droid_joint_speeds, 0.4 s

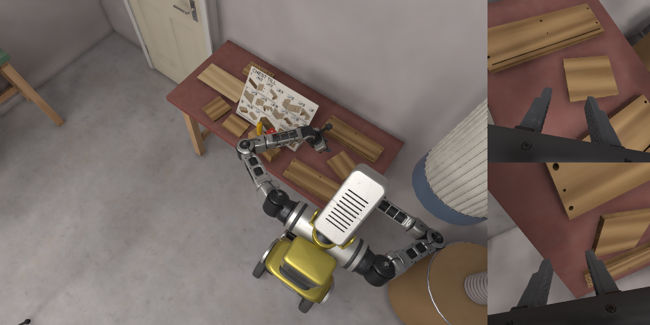R joints 71 32 -84 121 45 -85 98, 428 -49 101, 48 13 -87, 12 97 21, 45. L joints 67 61 -68 108 80 -56 3, 514 200 155, 45 -43 -78, -67 -74 2, 45. Torso joints 398. Base. Camera -346 71 1580, 34 26 -90, 58 -81 -2

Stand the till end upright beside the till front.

[-0.18, -0.38, -0.25, -0.51, -1.03, 0.40, 0.26, 0.59, -0.38, -0.37, 0.01, -0.74, 0.73, 0.58, -0.67, 0.59, 0.001, 0.000, 0.000, 0.000]
